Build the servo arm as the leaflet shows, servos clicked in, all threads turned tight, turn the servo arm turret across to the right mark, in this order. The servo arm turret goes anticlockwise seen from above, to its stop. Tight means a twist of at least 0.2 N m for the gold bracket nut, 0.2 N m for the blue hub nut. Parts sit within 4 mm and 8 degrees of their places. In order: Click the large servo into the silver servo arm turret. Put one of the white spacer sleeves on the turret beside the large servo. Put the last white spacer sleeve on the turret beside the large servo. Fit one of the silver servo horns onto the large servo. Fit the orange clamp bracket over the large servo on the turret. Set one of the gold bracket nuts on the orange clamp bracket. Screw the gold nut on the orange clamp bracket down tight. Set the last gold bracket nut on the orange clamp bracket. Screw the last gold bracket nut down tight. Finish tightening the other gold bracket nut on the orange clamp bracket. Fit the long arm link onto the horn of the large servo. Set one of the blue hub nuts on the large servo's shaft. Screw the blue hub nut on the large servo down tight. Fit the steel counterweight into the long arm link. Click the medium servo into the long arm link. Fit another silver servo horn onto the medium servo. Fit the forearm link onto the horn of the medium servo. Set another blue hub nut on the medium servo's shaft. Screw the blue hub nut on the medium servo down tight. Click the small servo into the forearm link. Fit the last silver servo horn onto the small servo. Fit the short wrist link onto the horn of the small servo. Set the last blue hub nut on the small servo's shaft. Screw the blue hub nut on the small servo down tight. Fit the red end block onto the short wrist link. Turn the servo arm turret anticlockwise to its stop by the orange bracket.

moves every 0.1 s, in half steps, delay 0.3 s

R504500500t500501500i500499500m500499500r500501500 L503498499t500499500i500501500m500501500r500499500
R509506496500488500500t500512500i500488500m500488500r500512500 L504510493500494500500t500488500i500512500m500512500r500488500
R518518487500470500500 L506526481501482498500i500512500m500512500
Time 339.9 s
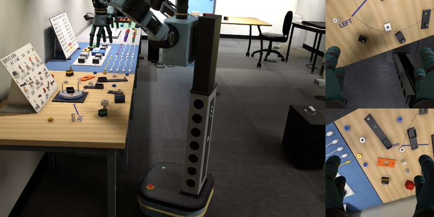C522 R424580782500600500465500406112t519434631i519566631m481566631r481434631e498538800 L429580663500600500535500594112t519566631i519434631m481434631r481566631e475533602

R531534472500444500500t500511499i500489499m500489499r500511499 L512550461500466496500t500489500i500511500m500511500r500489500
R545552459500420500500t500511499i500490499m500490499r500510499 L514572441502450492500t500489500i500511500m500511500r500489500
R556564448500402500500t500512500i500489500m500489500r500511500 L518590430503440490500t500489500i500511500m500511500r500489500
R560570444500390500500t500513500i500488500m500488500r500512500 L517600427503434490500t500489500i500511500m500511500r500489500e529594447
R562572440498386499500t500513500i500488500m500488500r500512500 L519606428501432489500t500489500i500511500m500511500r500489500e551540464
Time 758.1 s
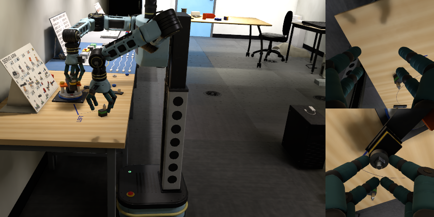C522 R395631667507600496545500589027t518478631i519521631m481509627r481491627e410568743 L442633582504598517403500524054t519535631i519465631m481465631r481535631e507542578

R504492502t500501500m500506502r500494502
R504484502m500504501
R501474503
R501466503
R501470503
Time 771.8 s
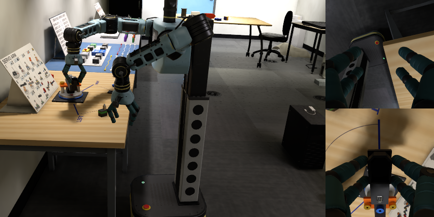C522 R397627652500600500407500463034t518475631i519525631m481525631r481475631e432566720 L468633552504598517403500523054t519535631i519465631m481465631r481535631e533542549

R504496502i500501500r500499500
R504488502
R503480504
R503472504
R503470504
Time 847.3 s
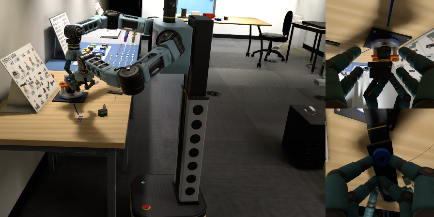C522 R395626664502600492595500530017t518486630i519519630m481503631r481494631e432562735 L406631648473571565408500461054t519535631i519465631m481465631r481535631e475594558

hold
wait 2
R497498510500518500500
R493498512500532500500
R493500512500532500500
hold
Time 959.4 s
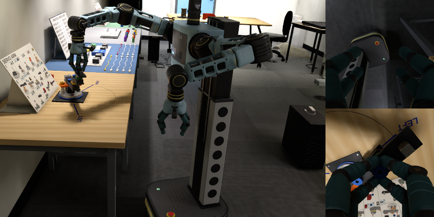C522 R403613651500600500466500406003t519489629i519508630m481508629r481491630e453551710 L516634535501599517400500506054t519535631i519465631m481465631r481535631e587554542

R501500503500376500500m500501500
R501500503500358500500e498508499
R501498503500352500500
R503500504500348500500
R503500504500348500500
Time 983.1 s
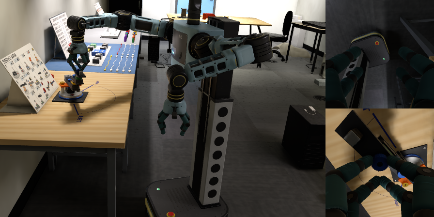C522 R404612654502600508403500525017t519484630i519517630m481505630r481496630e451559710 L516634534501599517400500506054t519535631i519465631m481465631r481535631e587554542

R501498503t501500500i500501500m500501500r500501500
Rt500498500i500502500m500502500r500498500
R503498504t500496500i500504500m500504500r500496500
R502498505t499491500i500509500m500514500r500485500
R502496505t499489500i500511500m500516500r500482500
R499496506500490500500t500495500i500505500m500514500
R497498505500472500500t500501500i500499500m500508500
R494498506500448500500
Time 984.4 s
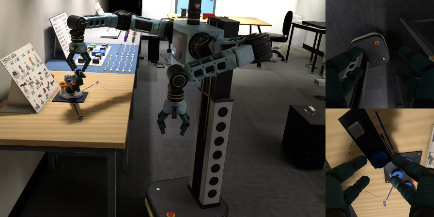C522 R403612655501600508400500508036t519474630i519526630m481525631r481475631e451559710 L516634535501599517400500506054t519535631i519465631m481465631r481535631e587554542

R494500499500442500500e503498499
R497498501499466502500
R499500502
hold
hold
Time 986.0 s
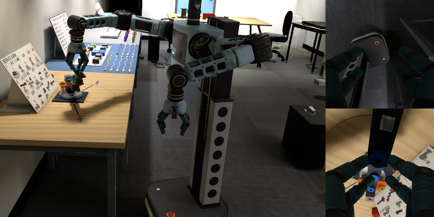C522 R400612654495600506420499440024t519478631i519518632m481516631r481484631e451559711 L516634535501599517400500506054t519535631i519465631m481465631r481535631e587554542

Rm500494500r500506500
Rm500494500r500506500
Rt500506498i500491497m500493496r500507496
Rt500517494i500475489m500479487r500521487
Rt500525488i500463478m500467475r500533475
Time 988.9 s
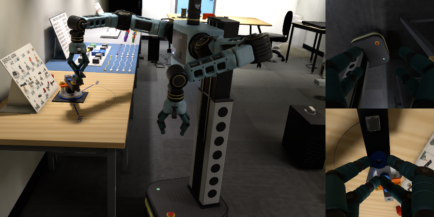C522 R401613655497600508405500469018t518482630i519516631m481505630r481496630e451559711 L516634535501599517400500506054t519535631i519465631m481465631r481535631e587554542

hold
hold
hold
R504500505500510500500i499460473
R504498505500516500500i499460473
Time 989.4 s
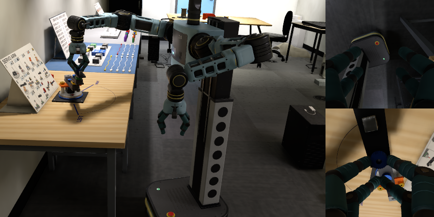C522 R401613655498600509403500475018t518482630i519516631m481505630r481496630e451559711 L516634535501599517400500506054t519535631i519465631m481465631r481535631e587554542

R504498505500516500500i499460473
Ri498460473
Ri498460473
Ri498460473
Ri498460473
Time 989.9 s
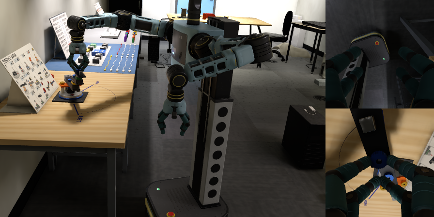C522 R402613655498600509402500481019t518482630i519516631m481505630r481496630e451559711 L516634535501599517400500506054t519535631i519465631m481465631r481535631e587554542

Ri498460473
Rt501513495i499477489m500481488r500520488
R505498503t500499500i500501500m500501500r500501500
Rt500498500i500502500m500502500r500498500
Rt500496500i500504500m500503500r500496500
R503492504t500490500i500508500m500514500r500485500
R503484504t501491501i500509500m500517501r500482501
R501474503t501497501i500505500
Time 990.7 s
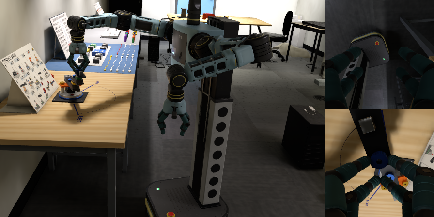C522 R402612655499600509402500482023t518480630i519519631m481508630r481494631e451559711 L516634535501599517400500506054t519535631i519465631m481465631r481535631e587554542

R502470501t501502500m500508500r500491500
R502472501t500503500i500499500
R503480504m500502500
hold
hold
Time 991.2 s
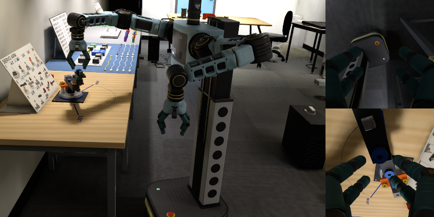C522 R402609655499600509402500483038t519473631i519527631m481524631r481475631e451557710 L516634535501599517400500506054t519535631i519465631m481465631r481535631e587554542

hold
hold
R504502523497508501500t500489500i500510500m500511500r500489500
R505502549497514501500
R507504583497524501500t500492500
R510506610498530499500
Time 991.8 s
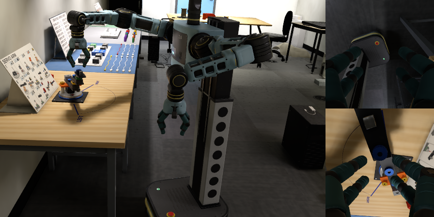C522 R402607655499600509402500483037t518474631i519526631m481526631r481474631e451556710 L516634535501599517400500506054t519535631i519465631m481465631r481535631e587554542

R512510632496538498500
R515512645496540498500e531504622
R513512651496542498500
R514512654498544499500
R514514654498544499500
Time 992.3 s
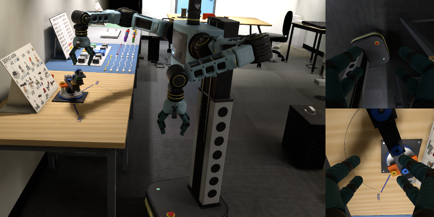C522 R404608674500600507400500502056t518464631i519536631m481536631r481464631e453557726 L516634535501599517400500506054t519535631i519465631m481465631r481535631e587554542

R514514654498544499500i500501500
R514514654497544501500
R514514654497544501500
R514514654497544501500
R514514654498544499500
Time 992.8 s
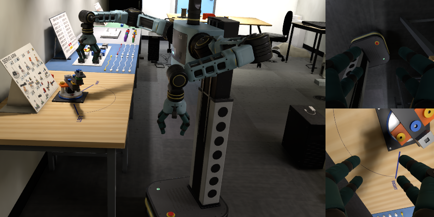C522 R406611701501600505404500529056t518464631i519536631m481536631r481463631e462560750 L516634535501599517400500506054t519535631i519465631m481465631r481535631e587554542

R515514652498544499500
R515514652499544502500
R515514652499544502500
R515514652499544502500
R514512646499542502500
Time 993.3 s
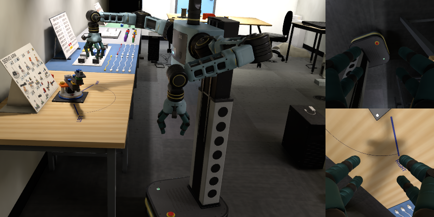C522 R408614735502600501419501559057t518464631i519536631m481536631r481463631e476564766 L516633535501599517400500506054t519535631i519465631m481465631r481535631e587554541

R515512636499538502500
R513510614501532503500
R510508590502526501500
R507504554502516501500
R504500527
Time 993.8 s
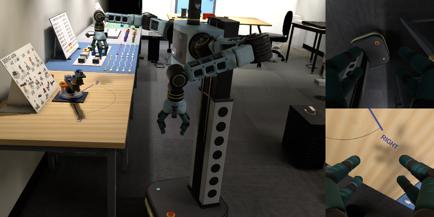C522 R411617765501600499440501580057t518464631i519536631m481536631r481463631e486568773 L516633535501599517400500506054t519535631i519465631m481465631r481535631e586555541

hold
hold
hold
hold
hold
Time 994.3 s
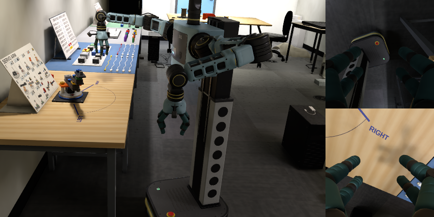C522 R411618774500600499448501585057t518464631i519536631m481536631r481463631e488568774 L516633535501599517400500506054t519535631i519465631m481465631r481535631e586555541

R502498496
hold
R502498496
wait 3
B501497502
B504489509
B510478519
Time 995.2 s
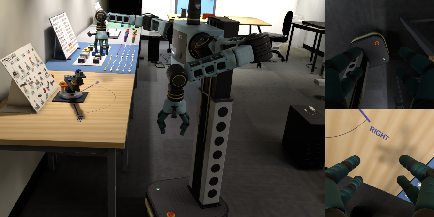C522 R411618774500600499448501585057t518464631i519536631m481536631r481463631e488568774 L516633535501599517400500506054t519535631i519465631m481465631r481535631e586555541

B515467529
B520457537
B524449544
B526443549
B527441552
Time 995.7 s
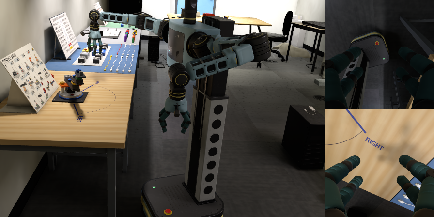C522 R398617773500600500442500582057t518464631i519536631m481536631r481463631e476568777 L517634541500598517400500499054t519535631i519465631m481465631r481535631e586555550

B528441552
B527443550
B525447546
B521454540
B517463532
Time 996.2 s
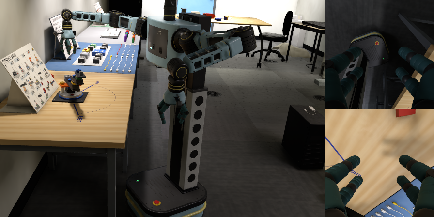C522 R356618767500600499429501570057t518464631i519536631m481536631r481463631e435568785 L516633561497599517402500481054t519535631i519465631m481465631r481535631e583555581

B512474522
B506486512
hold
hold
hold
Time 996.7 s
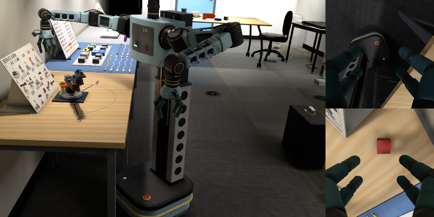C522 R330618759501600499421501561057t518464631i519536631m481536631r481463631e403568786 L513633573495599516405500470054t519535631i519465631m481465631r481535631e577554603

hold
hold
hold
hold
hold
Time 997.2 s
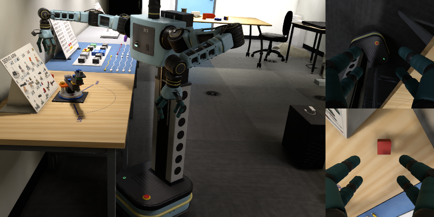C522 R330617758500600499421501561057t518464631i519536631m481536631r481463631e401568786 L514633573495599516405500470054t519535631i519465631m481465631r481535631e577555604

hold
hold
hold
R501520503
R500542504
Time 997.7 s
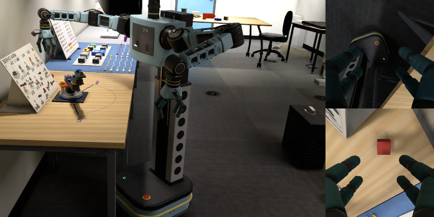C522 R330618759500600499421501561057t518464631i519536631m481536631r481463631e401568786 L513633573495599516405500470054t519535631i519465631m481465631r481535631e576555604

R498574508
R495598509
R494614511
R493618512
R496602511
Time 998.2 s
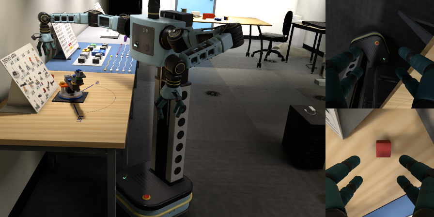C522 R330623759500600499421501561057t518464631i519536631m481536631r481463631e401569786 L513633573495599516405500470054t519535631i519465631m481465631r481535631e576555604

R497580510501500503500
R501550507
hold
hold
hold
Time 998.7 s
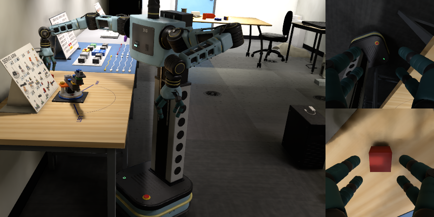C522 R328646761501600500421501561057t518464631i519536631m481536631r481463631e399572783 L513633573495599516405500470054t519535631i519465631m481465631r481535631e576555604

hold
R504510505500502500500
R507522508
R507536508
R506542506
R504542502
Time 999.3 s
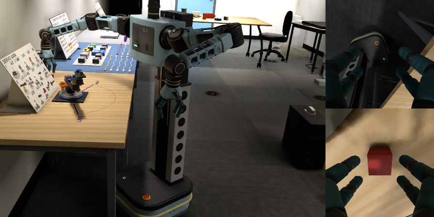C522 R328649761500600500421500561057t518464631i519536631m481536631r481463631e399573783 L513633573495599516405500470054t519535631i519465631m481465631r481535631e576555604

R502536501
R502524501
hold
hold
hold
